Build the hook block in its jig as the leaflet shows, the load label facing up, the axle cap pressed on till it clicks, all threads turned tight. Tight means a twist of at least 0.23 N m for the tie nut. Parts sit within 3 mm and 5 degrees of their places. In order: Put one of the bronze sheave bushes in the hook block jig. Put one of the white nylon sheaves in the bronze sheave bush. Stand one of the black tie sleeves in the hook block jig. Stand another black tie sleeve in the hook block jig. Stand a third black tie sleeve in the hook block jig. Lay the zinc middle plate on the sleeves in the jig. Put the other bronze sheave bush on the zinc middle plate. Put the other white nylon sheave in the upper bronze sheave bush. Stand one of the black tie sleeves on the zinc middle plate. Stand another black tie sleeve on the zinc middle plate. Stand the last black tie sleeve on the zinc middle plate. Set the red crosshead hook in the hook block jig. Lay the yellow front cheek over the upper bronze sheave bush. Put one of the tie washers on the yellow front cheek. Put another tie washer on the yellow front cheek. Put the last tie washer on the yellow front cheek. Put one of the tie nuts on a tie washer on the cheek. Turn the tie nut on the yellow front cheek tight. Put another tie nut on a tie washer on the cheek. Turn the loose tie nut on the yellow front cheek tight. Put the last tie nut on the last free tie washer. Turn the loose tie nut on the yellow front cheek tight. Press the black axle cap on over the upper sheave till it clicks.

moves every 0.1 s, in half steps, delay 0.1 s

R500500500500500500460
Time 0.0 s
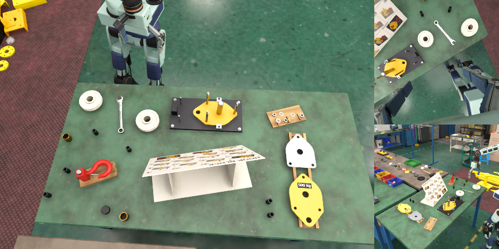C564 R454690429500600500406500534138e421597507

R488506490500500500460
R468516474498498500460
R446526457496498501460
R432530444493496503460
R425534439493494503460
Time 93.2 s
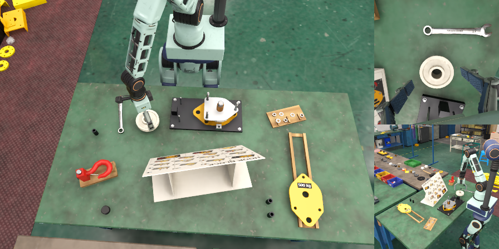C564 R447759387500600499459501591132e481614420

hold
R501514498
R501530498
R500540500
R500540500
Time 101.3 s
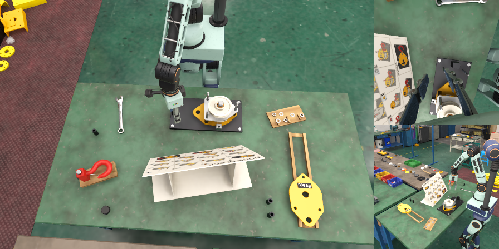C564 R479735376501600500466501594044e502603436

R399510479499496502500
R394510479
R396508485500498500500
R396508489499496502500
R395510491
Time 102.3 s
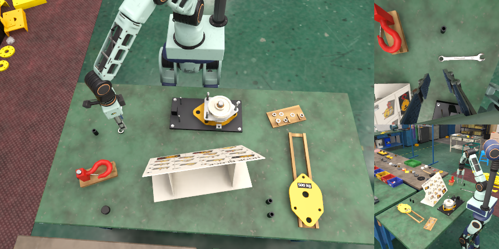C564 R421740372501600500461500592043e476617419

R395512504497498501500
R396514503499498502500
R401524503
R405540502499498502500
R431550504
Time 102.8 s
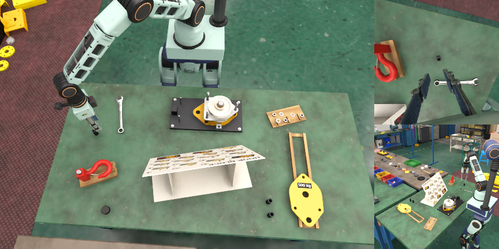C564 R393745373501600500459501591043e459629415

R466550501
R491538500
R501518498
hold
hold
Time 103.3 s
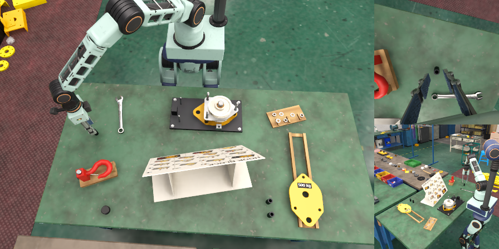C564 R386754374501600499458501591043e450638413

hold
R499516502
R499530502
R500540500
R498540499
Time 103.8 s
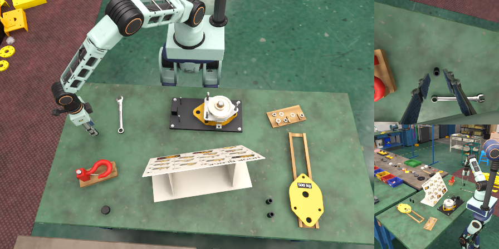C564 R386760374500600499458501591043e449641412

R499536502
R499526502
R500514500
hold
hold
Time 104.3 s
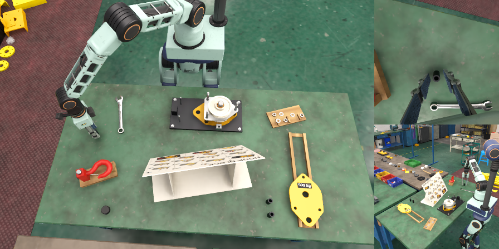C564 R386766374500600499459501591043e448644411

R500498500500500500473
hold
R500500500
hold
hold
hold
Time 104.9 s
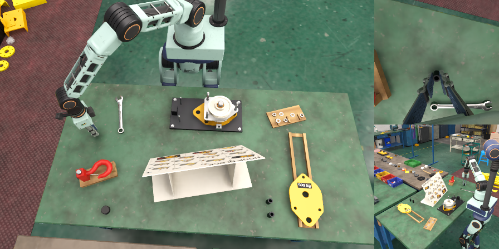C564 R386766374500600499459501591018e448644411

R500498500
R500484500
R500470500
R500464500
R500470500
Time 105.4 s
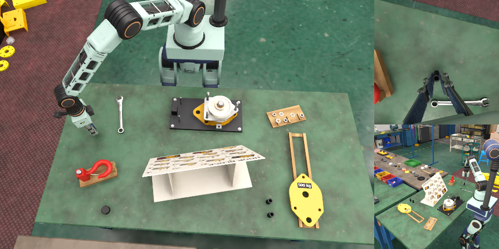C564 R386761374500600499459501591018e449642411

R500482500
hold
hold
R527494500
R559486498500502500500
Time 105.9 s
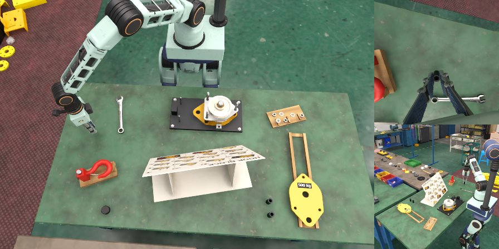C564 R387758374500600499459501591018e450640412

R585478495500504500500
R600476496500506500500e571448497
R606476497500506500500e573448500
R604476497503506499500
R605476500503508499500
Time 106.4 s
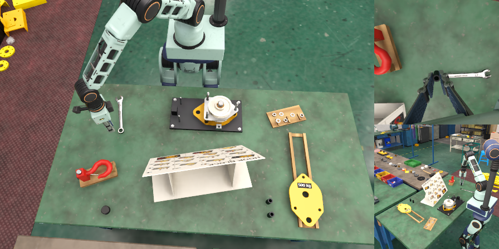C564 R414752372500600499463501593018e469625413

R605476500501508498500
R604474502501508498500
R604476502501510498500
R606476503501510498500
R603476504501510498500
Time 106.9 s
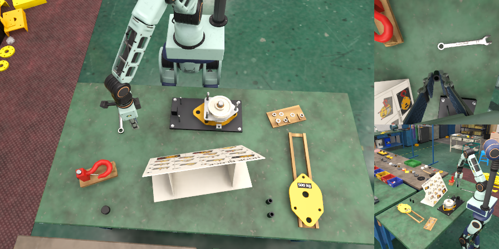C564 R440746372500600499471501596018e483615418

R602476505501510498500
R604476506503510499500
R603476508503510499500
R602476510501510498500
R603476513501510498500
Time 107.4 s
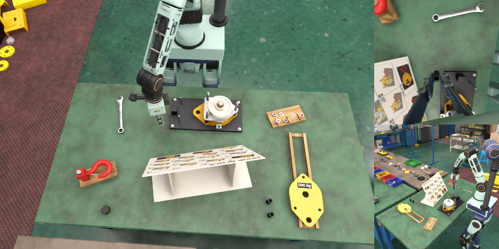C564 R472738373500600499481501598018e501606429

R601476516500510500500
R603476517500510500500
R602476519501510498500
R600476522501510498500
R599476524501510498500
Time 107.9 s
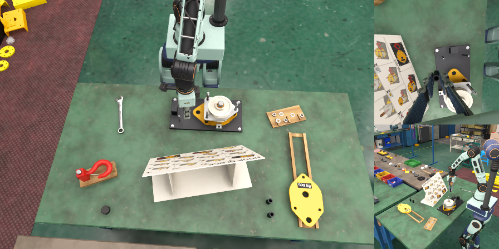C564 R497732377500600499490501599018e509602439

R600476529501510498500
R601476530501510498500
R600476531501510498500
R596478531501508498500
R597480530501508498500
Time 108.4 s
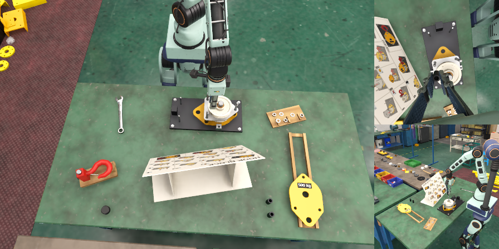C564 R528725386500600499500501600018e513598452

R600484531500508500500
R597500530500506500500
R586518529501504498500
R554534517501504498500
R522540506
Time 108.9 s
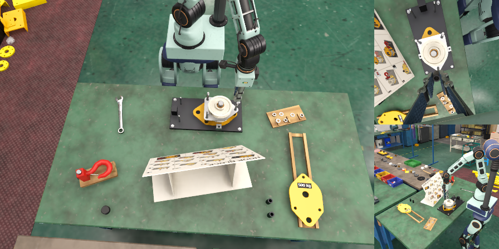C564 R550726393499600499505501600018e518599454

R502528501
hold
hold
hold
R501512498501500498500
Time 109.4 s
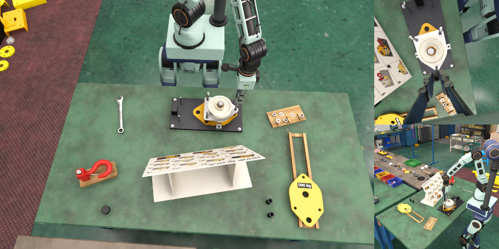C564 R551731393500600499506501600018e522600451

R503524499
R500526500
R500520500
R500528500
R500538500
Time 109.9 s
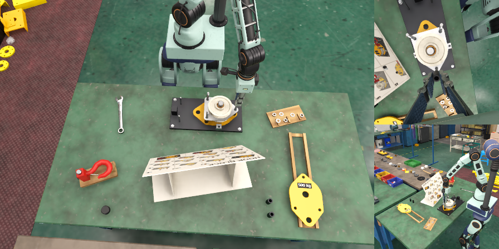C564 R552737393501600500506500600018e525602448

R500546500
R500546500e528518478
R500540500
R500528500
R500514500
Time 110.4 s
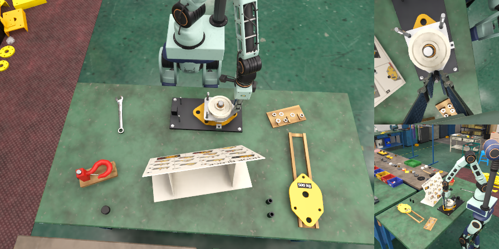C564 R552748393501600500506500600018e531607442

R500504500
hold
hold
R500504500500500500511
hold
hold
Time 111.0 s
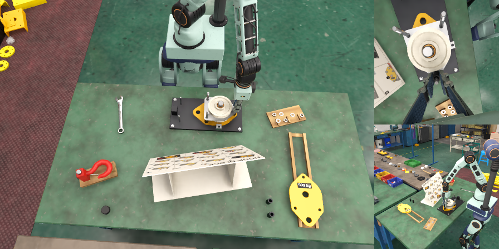C564 R552749393501600500506500600021e532607441

hold
R500482500
R500454500
R501426494498498499500
R503410481500496500500
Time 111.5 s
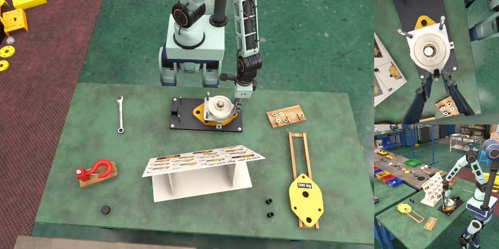C564 R552740393501600499505501600029e527604446

R504410460500492500500
R504420437502488501500
R504428419502484501540
R505434409502482501540
R506440407499482502540
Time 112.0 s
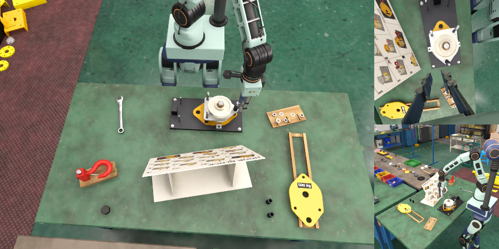C564 R552718375501600500493500600038e523602446

R506444405499480502540
R506444405500480500540
R507442403500480500536
R506442405498480499500
R506444407498480499500
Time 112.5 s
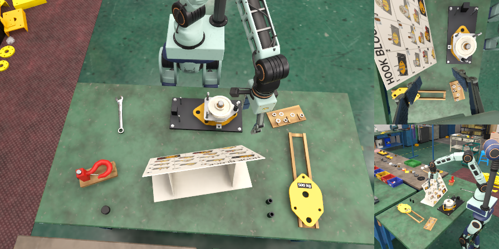C564 R554702350501600500475500597100e527610432

R505446404498482499500
R506448401500484500500
R506462416500488500500
R503486439498492499500
R501502467
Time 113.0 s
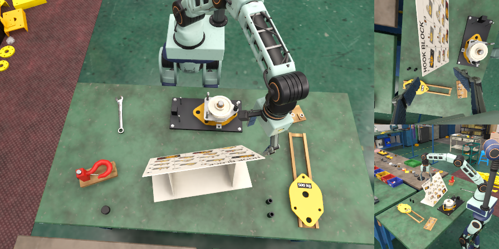C564 R554691328500600500462500592101e530625413

R502504487498498499500
hold
hold
hold
R476498495500496500460
R448498492500488500460
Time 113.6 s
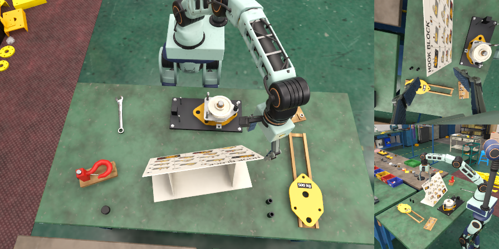C564 R554691326501600499461501592101e529626411

R423498489500480500460
R411496490500474500460
R403496488500468500460
R402496487500464500472
R404496486500464500500
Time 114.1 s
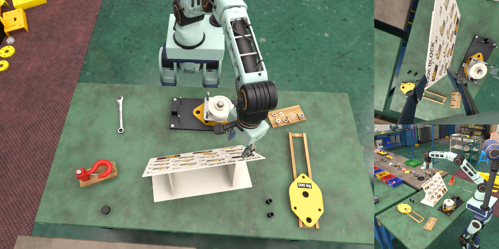C564 R532690324501600499440501580048e518622411

R404496486500464500500
R406496487499468502500
R412496488499474502500
R431496491500482500500
R450498493500488500500
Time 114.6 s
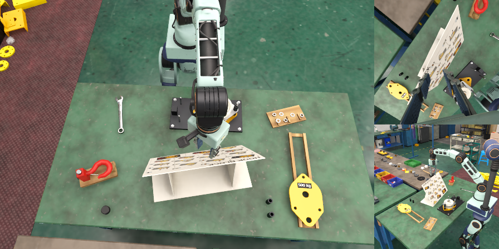C564 R509689321501600499421501561042e508621409

R475500497
hold
hold
B500501500
B500503500
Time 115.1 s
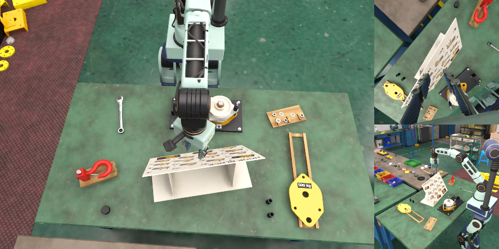C564 R502689320501600499418501557042e505622408

B500506500
B500510500
B500514500
B500518500
B500521500
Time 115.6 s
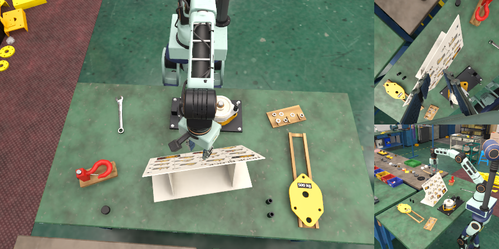C564 R507689320501600499418501557042e512622408

B500525500
B500528500
B500531500
B500532500
B500534500
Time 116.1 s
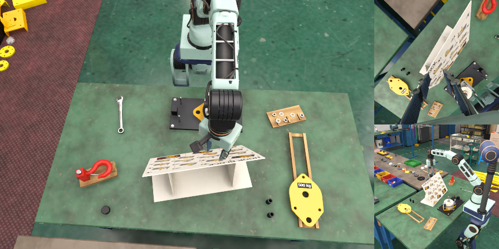C564 R520689319501600499418501557042e524622407

B500536500
B500537500
B500538500
B500539499
B500537499
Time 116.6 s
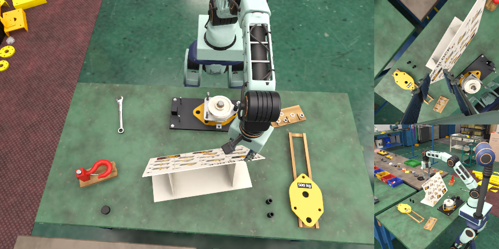C564 R540689317501600499418501557042e543622406

B500537500
B500536500
B500534500
B500531500
B500529500
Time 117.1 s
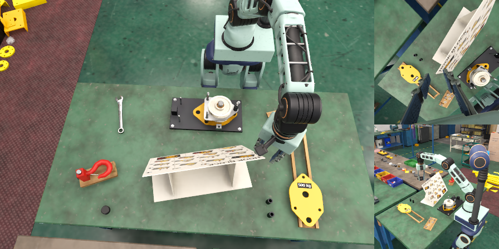C564 R560689316501600499418501557042e563622404

B500526500
B500523500
B500520500
B500516500
B500512500
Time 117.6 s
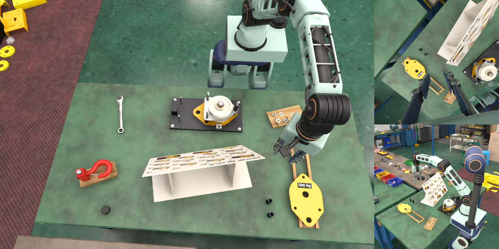C564 R573689315501600499418501557042e577622403

B500508500
hold
hold
hold
hold
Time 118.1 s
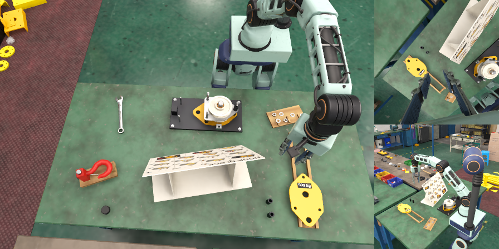C564 R577689315501600499418501557042e580622403

hold
R501474494499502502500
R502458483497504501500
R505496458496506503500
R506552434496508505500
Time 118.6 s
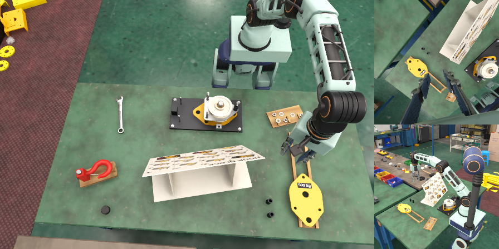C564 R577684312500600498419501559042e580626399

R507586430496510505500
R505592440493512505500
R505596453490512506500
R504602464490512506500
R504608473490512506500
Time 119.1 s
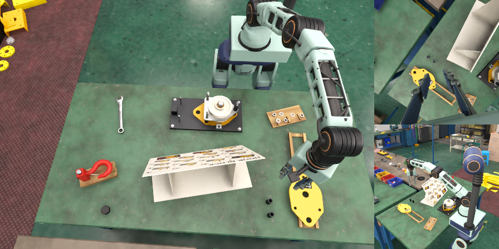C564 R578704297495600494425500566042e582640390

R503608481492510507500
R501608489492510507500
R498608495492510507500
R500610500493510505500
R500602500494508504500
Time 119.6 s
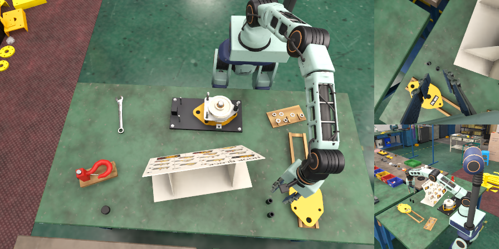C564 R579734293487599489432500573042e588646387

R500586500496506503500
R500558500
R500530500
R500508500
hold
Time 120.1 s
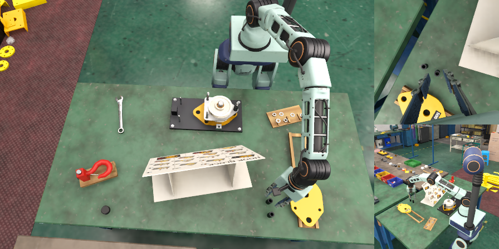C564 R579753293485598487435500576042e591654384

hold
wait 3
R497500501
hold
hold
hold
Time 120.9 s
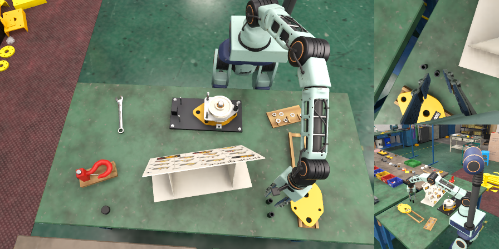C564 R578753293485598487435500576042e591653384

R503516499499500502500
R503532499
R503544499
R501542498
R499538502
